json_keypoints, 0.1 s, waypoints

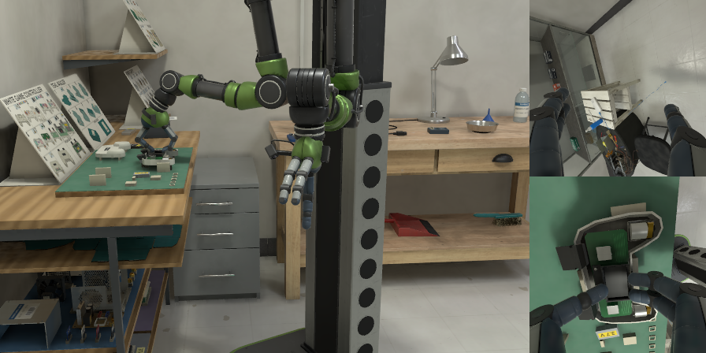R 303 -450 62, -3 2 -100, -89 45 3, 24, tips 0 -20 128, 12 21 131, -12 21 131. L 346 470 131, 43 40 -81, -60 -54 -59, 126, tips 0 75 145, 12 -74 147, -12 -74 147. Base. Camera 912 1348 474, -47 -84 -26, -87 49 -1
{"right": {"points": [306.2, -451.9, 181.5, 322.3, -460.0, 60.9, 283.2, -440.1, 62.3], "thumb": [0.0, -20.2, 128.0], "index": [11.5, 20.7, 130.7], "middle": [-11.5, 20.7, 130.8]}, "left": {"points": [294.0, 421.8, 227.5, 301.8, 430.7, 87.6, 389.8, 509.4, 173.7], "thumb": [0.0, 75.2, 145.4], "index": [11.5, -74.1, 146.5], "middle": [-11.5, -74.1, 146.5]}, "base": [0.0, 0.0, 0.000]}

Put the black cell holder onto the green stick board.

{"right": {"points": [306.4, -452.2, 182.9, 324.7, -461.5, 62.2, 281.2, -439.4, 63.8], "thumb": [0.0, -23.9, 129.0], "index": [11.5, 23.6, 130.8], "middle": [-11.5, 23.6, 130.9]}, "left": {"points": [293.8, 421.4, 227.5, 301.5, 430.8, 87.6, 389.5, 509.2, 173.9]}, "base": [0.3, 0.8, 0.000]}
